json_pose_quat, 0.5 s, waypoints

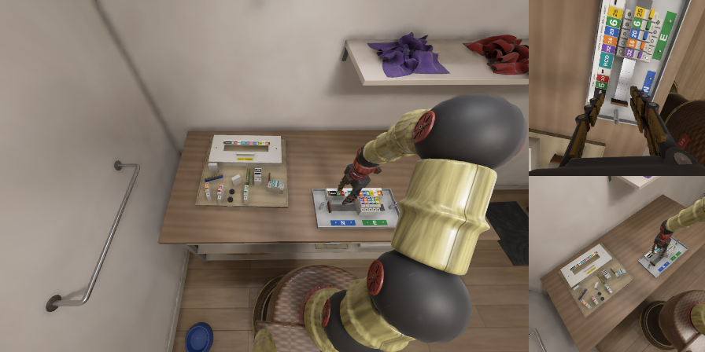R 505 -130 940, 0 -1 -100, -94 -35 1, 56. Base. Camera 46 195 1759, 54 4 -84, 8 -100 0
{"arm": {"position": [0.505, -0.130, 0.940], "rotation": [0.005, 0.822, -0.569, 0.001], "gripper": 0.056}, "base": [0.000, 0.000, 0.000]}

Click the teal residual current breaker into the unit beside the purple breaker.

{"arm": {"position": [0.536, 0.052, 0.939], "rotation": [0.000, 0.958, -0.288, 0.000]}}
